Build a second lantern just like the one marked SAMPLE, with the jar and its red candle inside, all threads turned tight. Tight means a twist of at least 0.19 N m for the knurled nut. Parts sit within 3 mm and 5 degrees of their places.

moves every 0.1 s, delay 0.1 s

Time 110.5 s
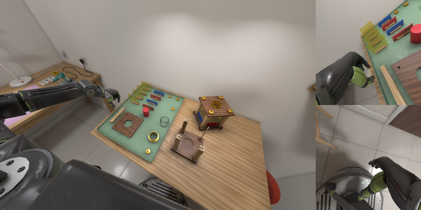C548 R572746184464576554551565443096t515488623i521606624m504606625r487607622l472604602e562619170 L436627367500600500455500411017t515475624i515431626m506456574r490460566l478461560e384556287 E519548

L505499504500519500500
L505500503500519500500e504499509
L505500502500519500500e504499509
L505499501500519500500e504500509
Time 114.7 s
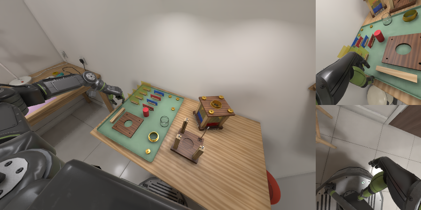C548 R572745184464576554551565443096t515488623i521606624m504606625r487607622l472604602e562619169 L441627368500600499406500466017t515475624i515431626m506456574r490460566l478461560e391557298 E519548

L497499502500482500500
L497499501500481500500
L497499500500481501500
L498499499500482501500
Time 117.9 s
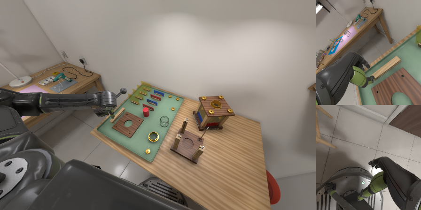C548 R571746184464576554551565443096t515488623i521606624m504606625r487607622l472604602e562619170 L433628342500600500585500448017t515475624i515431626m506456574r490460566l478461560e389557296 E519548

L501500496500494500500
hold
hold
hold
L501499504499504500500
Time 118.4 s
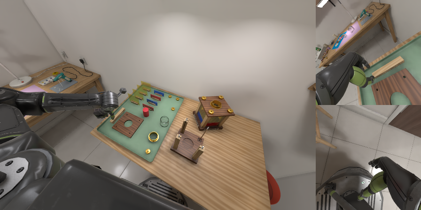C548 R572746184464576554551565443096t515488623i521606624m504606625r487607622l472604602e562619170 L433628340500600501589500455017t515475624i515431626m506456574r490460566l478461560e391558297 E519548

L501499508500509500500
L501499511500513500500
L501499513500517500500
L501498515500518500500
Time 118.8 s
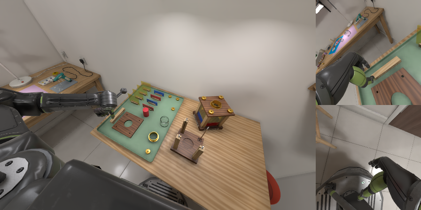C548 R571746184464576554551565443096t515488623i521606624m504606625r487607622l472604602e562619170 L433628343500600500583500444017t515475624i515431626m506456574r490460566l478461560e390557296 E519548

L501498515500519500500
L501498515500519500500
L501499514501518500500
L501499514501518500500
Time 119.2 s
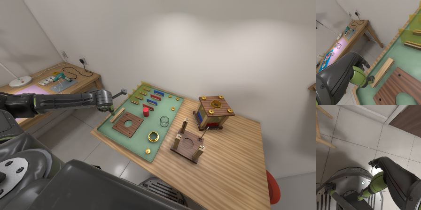C548 R572746184464576554551565443096t515488623i521606624m504606625r487607622l472604602e562619170 L433628349500600499564500423017t515475624i515431626m506456574r490460566l478461560e387557292 E519548

L502499513500519500500
L502498513500518500500
L502498513500518499500
L502499512500518499500
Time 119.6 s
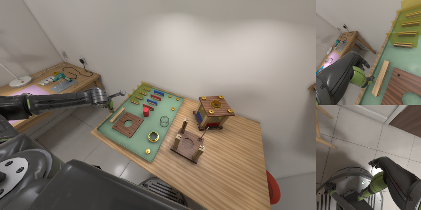C548 R572746184464576554551565443096t515488623i521606624m504606625r487607622l472604602e562619170 L433628355500600500540500408017t515475624i515431626m506456574r490460566l478461560e385556289 E519548

L502499511501518500500
L502499511501519500500
L503499511500519500500
L503499510500518500500
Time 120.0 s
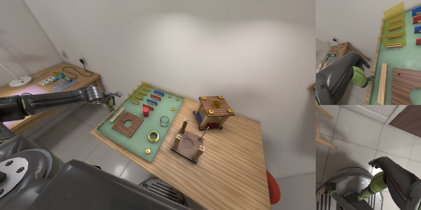C548 R572746184464576554551565443096t515488623i521606624m504606625r487607622l472604602e562619170 L434628360500600500513500401017t515475624i515431626m506456574r490460566l478461560e384556286 E519548

L503499509500518500500
L503499509500518500500
L503499508500518500500
L504499507500519499500
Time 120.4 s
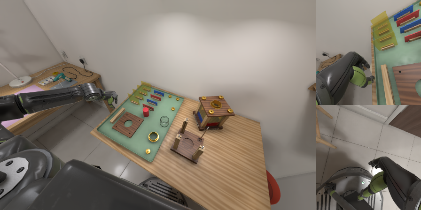C548 R572746184464576554551565443096t515488623i521606624m504606625r487607622l472604602e562619170 L435627364500600500485500401017t515475624i515431626m506456574r490460566l478461560e383555286 E519548

L504499507500519500500
L504499506500518500500
L504499505500518500500
L504499504501519500500
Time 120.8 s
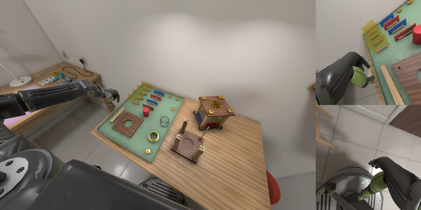C548 R572746184464576554551565443096t515488623i521606624m504606625r487607622l472604602e562619170 L436627367500600500459500409017t515475624i515431626m506456574r490460566l478461560e384556287 E519548

L505499504501519500500e503498507
L505500503500519500500e504498509
L505499502500519500500e504500509
L505500501500519500500e505501509
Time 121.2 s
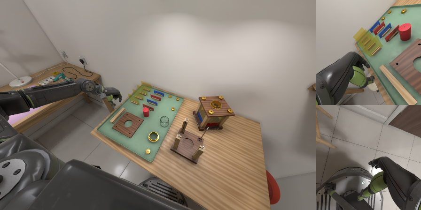C548 R572746184464576554551565443096t515488623i521606624m504606625r487607622l472604602e561619170 L437627369500600500435500424017t515475624i515431626m506456574r490460566l478461560e386555290 E519548

L505500501500519500500
L505500500500519500500
L505500499500519500500
L505499499500519500500
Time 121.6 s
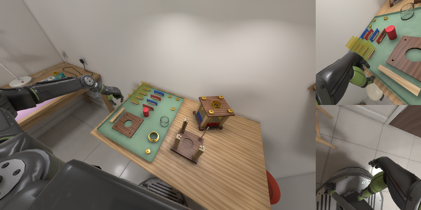C548 R572746184464576554551565443096t515488623i521606624m504606625r487607622l472604602e562619170 L439628369501600500416500446017t515475624i515431626m506456574r490460566l478461560e388556294 E519548

L505500498500518500500
L505500497500518501500
L505500497500518501500
L505500497500519500500
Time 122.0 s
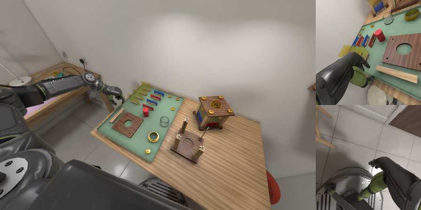C548 R572746184464576554551565443096t515488623i521606624m504606625r487607622l472604602e562619170 L441628368500600500404500471017t515475624i515431626m506456574r490460566l478461560e391557298 E519548

L505500496500519500500
L505500496499518500500e510499512
L505500496499518500500
L505499496500518500500
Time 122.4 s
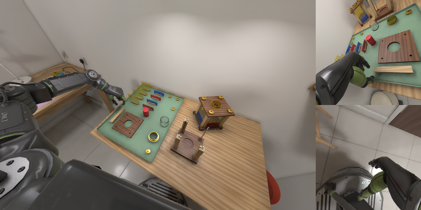C548 R572746184464576554551565443096t515488623i521606624m504606625r487607622l472604602e562619170 L443628366500600500400500499017t515475624i515431626m506456574r490460566l478461560e395558303 E519548

L506500494500519500500
L505500494500519500500
L505500495500518501500
L504500496500514501500
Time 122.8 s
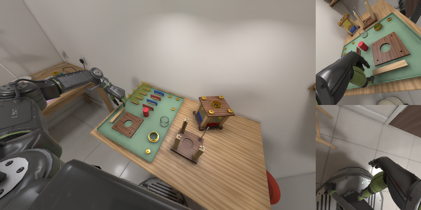C548 R572746184464576554551565443096t515488623i521606624m504606625r487607622l472604602e562619170 L444628364501600500404501527017t515475624i515431626m506456574r490460566l478461560e400559307 E519548

L503500497500510500500
L502500498500505500500
hold
hold
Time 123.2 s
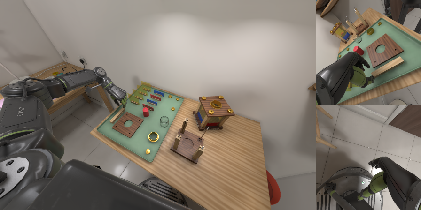C548 R571746184464576554551565443096t515488623i521606624m504606625r487607622l472604602e562619170 L445629362500600500409500542017t515475624i515431626m506456574r490460566l478461560e402560309 E519548

L500498501500496500500
L499498503500491500500
L498499504499487500500
L497499505500483500500
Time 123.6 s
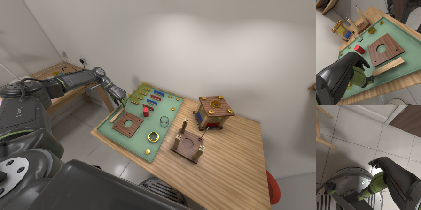C548 R571746184464576554551565443096t515488623i521606624m504606625r487607622l472604602e562619170 L445628363500600500407500536017t515475624i515431626m506456574r490460566l478461560e401560308 E519548

L496498506500481500500
L496498506500481500500e490494490
L496498505500481500500
L497498505500481500500
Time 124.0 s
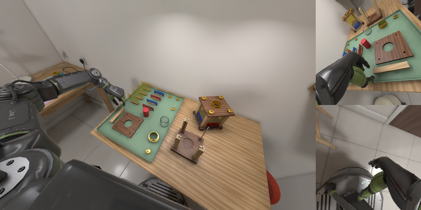C548 R572746184464576554551565443096t515488623i521606624m504606625r487607622l472604602e562619170 L443628365500600500401500510017t515475624i515431626m506456574r490460566l478461560e397559305 E519548

L496499505500481501500
L497498505501481500500
L497498504501481500500
L496498503500481500500
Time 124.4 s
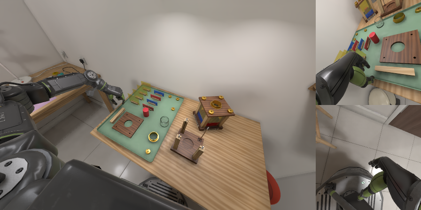C548 R572746184464576554551565443096t515488623i521606624m504606625r487607622l472604602e562619170 L441628368500600500402500481017t515475624i515431626m506456574r490460566l478461560e393557300 E519548

L496498502500481500500
L497499502500481500500
L497499502500481501500
L497499501500481501500
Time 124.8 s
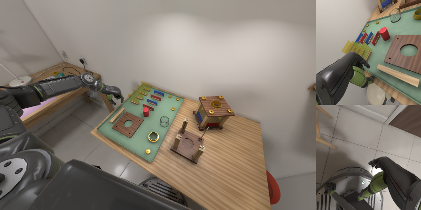C548 R572746184464576554551565443096t515488623i521606624m504606625r487607622l472604602e562619170 L439628369501600500411500454017t515475624i515431626m506456574r490460566l478461560e389556295 E519548

L497499500500481500500
L497499499500481500500
L497499498500481500500
L497499498500481500500
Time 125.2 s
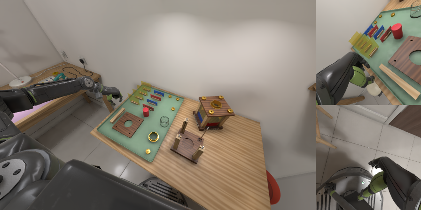C548 R572746184464576554551565443096t515488623i521606624m504606625r487607622l472604602e562619170 L437627369500600500428500431017t515475624i515431626m506456574r490460566l478461560e386556291 E519548

L498499498500481500500
L498499497500480500500
L498499495500480500500
L498499494500481501500
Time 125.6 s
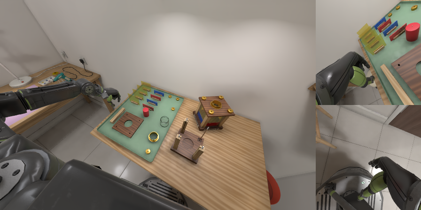C548 R572746184464576554551565443096t515488623i521606624m504606625r487607622l472604602e562619170 L436627368501600500451500413017t515475624i515431626m506456574r490460566l478461560e384555287 E519548

L498500494500481501500
L498500494500481500500
L498499493500480500500
L499499492500480500500
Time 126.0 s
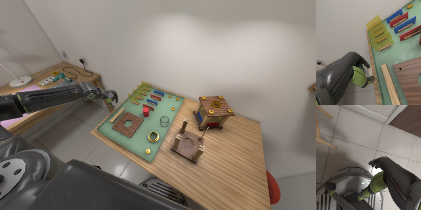C548 R572746184464576554551565443096t515488623i521606624m504606625r487607622l472604602e562619170 L434627365500600500478500403017t515475624i515431626m506456574r490460566l478461560e383555285 E519548

L499500491500481500500
L499500490499481500500
L500500490499481500500
L500500489500481501500
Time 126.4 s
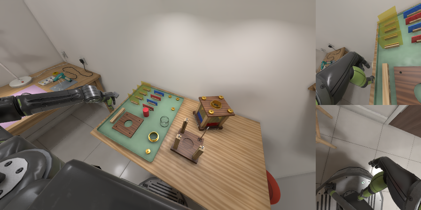C548 R572746184464576554551565443096t515488623i521606624m504606625r487607622l472604602e562619170 L433627361501600500507500400017t515475624i515431626m506456574r490460566l478461560e383555284 E519548

L500500488500481501500
L501500488500481500500
L501500488499481500500
L500500487499481500500
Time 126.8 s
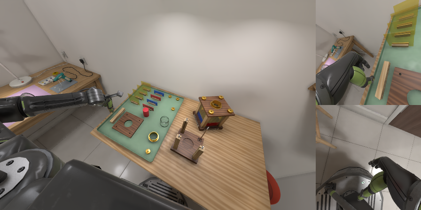C548 R572746184464576554551565443096t515488623i521606624m504606625r487607622l472604602e562619170 L432628355500600501536501407017t515475624i515431626m506456574r490460566l478461560e384556286 E519548

L501501487500481500500e504499510
L501501487500481501500e505498513
L501500486499481501500
L501500485499481500500
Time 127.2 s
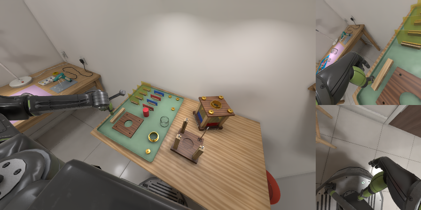C548 R572746184464576554550565443096t515488623i521606624m504606625r487607622l472604602e562619170 L432628349500600501561501421017t515475624i515431626m506456574r490460566l478461560e386556290 E519548

L501500485500481500500
L501500486499482501500
L501501488499485501500
L502500492500489500500
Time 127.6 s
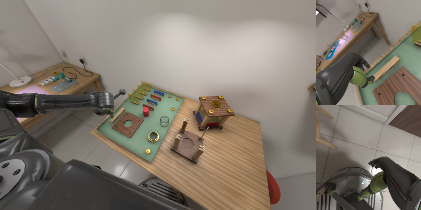C548 R572746184464576554551565443096t515488623i521606624m504606625r487607622l472604602e562619170 L432628343500600501581500441017t515475624i515431626m506456574r490460566l478461560e388556294 E519548

L501500496
hold
L501499500499500500500
hold
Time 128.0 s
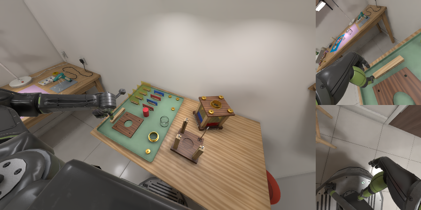C548 R571746184464576554551565443096t515488623i521606624m504606625r487607622l472604602e562619170 L432628340500600501586500450017t515475624i515431626m506456574r490460566l478461560e389557295 E519548

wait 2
L501500501
hold
L501500501
L501500502
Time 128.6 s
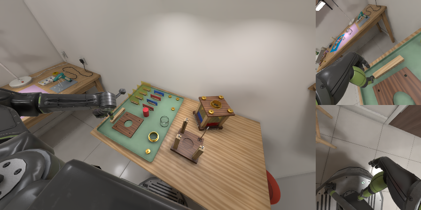C548 R572746184464576554551565443096t515488623i521606624m504606625r487607622l472604602e562619170 L432628340500600500586500450017t515475624i515431626m506456574r490460566l478461560e389557296 E519548

hold
hold
hold
L504503501500497500500
L506507501500495500500
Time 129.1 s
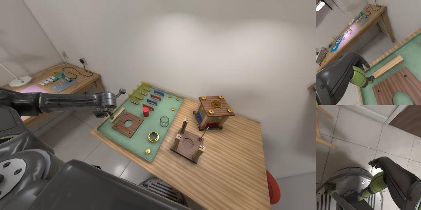C548 R571746184464576554551565443096t515488623i521606624m504606625r487607622l472604602e562619170 L432629341500600500586500450017t515475624i515431626m506456574r490460566l478461560e389557296 E519548

L505511501500496501500
L503514501500498501500
L501514501500499500500
L501514500
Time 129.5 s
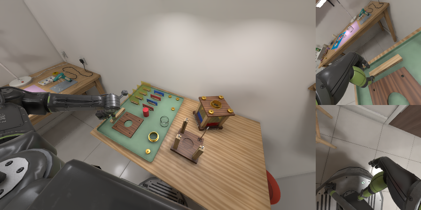C548 R571746184464576554551565443096t515488623i521606624m504606625r487607622l472604602e562619170 L433633341500600500589500455017t515475624i515431626m506456574r490460566l478461560e392558299 E519548

L501512500
L501509500e503500504
L501505501
L501502501
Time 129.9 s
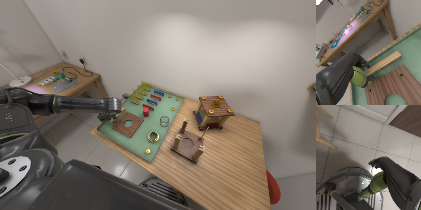C548 R571745184464576554551565443096t515488623i521606624m504606625r487607622l472604602e562619170 L434639341500600500589500455016t515475624i515431626m506456574r490460566l478461560e394560301 E519548

hold
hold
L501499500
L501497500t500496500i500505500
Li500506500
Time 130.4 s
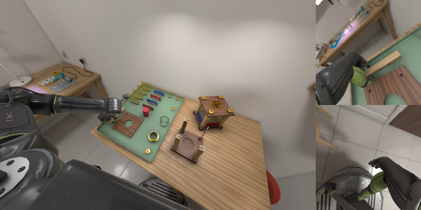C548 R571745184464576554551565443096t515488623i521606624m504606625r487607622l472604602e562619170 L433639341500600500589500455016t515475624i515431626m506456574r490460566l478461560e394560301 E519548

L501498501t500496500i500506500
Lt500496500i501506500
Li501506500
Lt500501500i500502499
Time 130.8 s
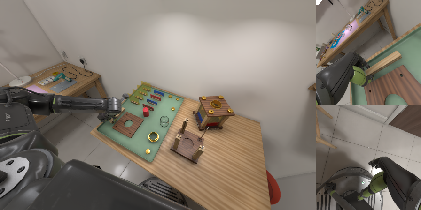C548 R571745184464576554551565443096t515488623i521606624m504606625r487607622l472604602e562619170 L434638341500600500589500455009t515471624i515437626m506456574r490460566l478461560e394559301 E519548

Lt500498499i500503498m500500499r500500498l501499499
Lm500500498l501499498
Lt500495499i500504500m500500497r500500497
Lr500499498l500500498
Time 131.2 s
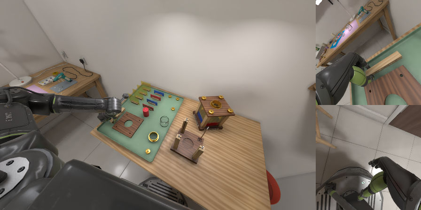C548 R571745184464576554551565443096t515488623i521606624m504606625r487607622l472604602e562619170 L434638341500600500589500455009t515471624i516439625m506456574r490460565l479461559e394559301 E519548

hold
hold
hold
L501499500
hold
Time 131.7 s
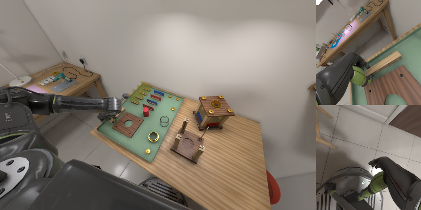C548 R571745184464576554551565443096t515488623i521606624m504606625r487607622l472604602e562619170 L434638341500600500589500455008t515471624i515439626m506456571r490459563l479461557e394559301 E519548

L501499500
hold
hold
L501489502
L503478503
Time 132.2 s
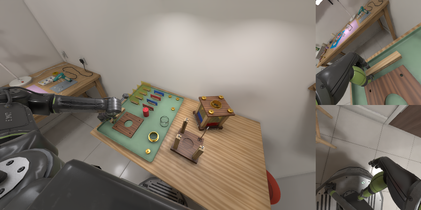C548 R571745184464576554551565443096t515488623i521606624m504606625r487607622l472604602e562619170 L434638341500600500589500455008t515471624i515439626m506456571r490459563l479461557e394559301 E519548

L505469506
L506465510
L510465515
L513468519
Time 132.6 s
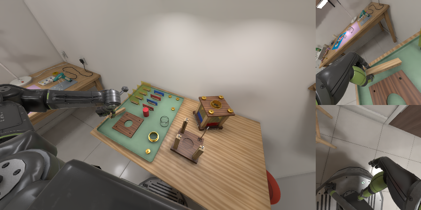C548 R571745184464576554551565443096t515488623i521606624m504606625r487607622l472604602e562619170 L435626343500600500589500455008t515470624i515439626m506456571r490459563l479461557e393556300 E519548

L516471524e514490516
L517473527e517489518
L517471527e518489518
L517467526
